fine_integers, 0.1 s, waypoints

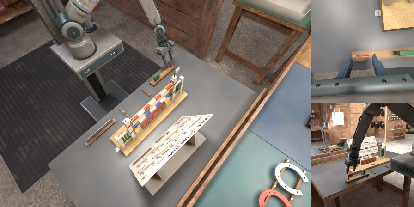R 427 387 863, 34 3 -94, 0 -100 -3, 50. Base. Camera 933 -243 1686, -36 34 -87, 73 69 -3
42702,38680,86300,-30610,142,-5380,4954,0,0,0

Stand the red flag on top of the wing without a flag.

43356,38733,83645,-30640,133,-5313,4954,56,1,6
